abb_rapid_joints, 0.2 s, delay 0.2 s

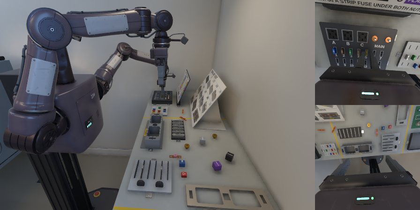R joints 166 -13 -139 70 -21 91 -159, 437 80 355, 0 0 -100, 0 -100 0, 110. L joints -24 126 -12 71 -61 43 88, 406 646 61, 0 1 -100, 1 -100 -1, 14. Torso joints 623. Base. Camera 480 -571 536, -9 90 -43, 100 9 -2
T_ROB_R: MoveAbsJ [166.1,-12.9,-138.8,70.4,-21.5,90.7,-158.7], vmax, fine, tool0;
T_ROB_R: g_MoveTo 110.0;
T_ROB_L: MoveAbsJ [-24.2,126.1,-11.6,71.5,-60.8,42.7,87.9], vmax, fine, tool0;
T_ROB_L: g_MoveTo 14.4;
Set_torso [623.3];
Set_base [0.0,0.0,0.0];

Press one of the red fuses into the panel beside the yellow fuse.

T_ROB_R: MoveAbsJ [166.0,-13.0,-138.9,70.2,-21.4,90.9,-158.7], vmax, fine, tool0;
T_ROB_L: MoveAbsJ [-11.0,126.3,-11.2,91.0,-64.4,34.6,99.5], vmax, fine, tool0;
Set_torso [622.2];
Set_base [-0.1,-0.1,0.0];
